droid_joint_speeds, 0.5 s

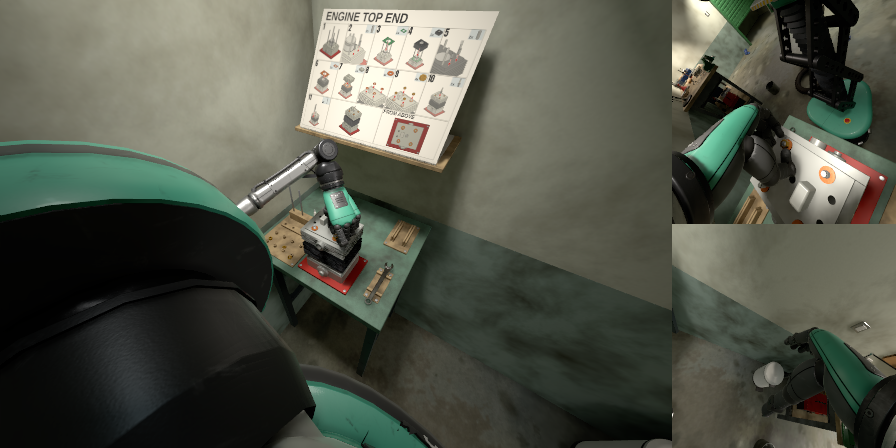R joints 18 73 28 112 78 -103 14, 378 -440 493, 0 0 -100, 100 0 0, 96, tips 15 -12 123, 21 106 124, 4 106 125, -13 107 122, -28 104 102. L joints 12 48 -3 97 88 -110 -93, 351 324 186, 0 -1 -100, 38 92 0, 10, tips 17 -29 106, 18 -65 108, 6 -43 74, -10 -40 66, -21 -39 60. Torso joints 405. Base. Head 43 45. Camera 64 55 641, 51 48 -71, 68 -73 -1

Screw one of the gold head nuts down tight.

[0.00, 0.00, 0.00, -0.01, 0.00, 0.00, 0.00, 0.00, 0.000, 0.000, 0.000, 0.000, 0.000, 0.000, 0.000, 0.000, 0.000, 0.000, 0.000, 0.000, 0.000, 0.000, 0.000, -0.87, -0.02, 0.71, 0.58, -0.25, 0.92, 1.35, 0.89, 0.000, 0.000, 0.000, 0.000, 0.000, 0.000, 0.000, 0.000, 0.000, 0.000, 0.000, 0.000, 0.000, 0.000, 0.000, 0.000, 0.000, 0.000, 0.000, 0.00, 0.00]
